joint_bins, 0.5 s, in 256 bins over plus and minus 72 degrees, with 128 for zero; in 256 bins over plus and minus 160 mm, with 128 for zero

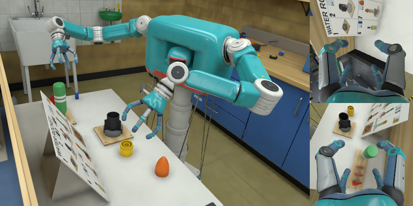R joints 29 65 -6 88 105 -89 60, 476 -390 1042, 19 66 -73, 76 -57 -31, 96, tips 0 -56 123, 53 0 123, 0 53 123, -53 0 123. L joints 62 56 -49 105 -124 71 -91, 585 224 1049, 61 -16 -77, -71 -55 -45, 82, tips 0 48 123, 47 0 123, 0 -48 123, -47 0 123. Torso joints 484. Base. Camera 1069 689 1512, -67 -56 -48, -67 74 9

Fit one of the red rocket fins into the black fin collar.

144 127 94 109 84 122 141 125 128 138 128 114 128 128 128 114 128 142 128 128 128 129 128 129 128 128 129 166 128 128 128 128 128 128 128 128 128 128 128 128 128 129 128 128
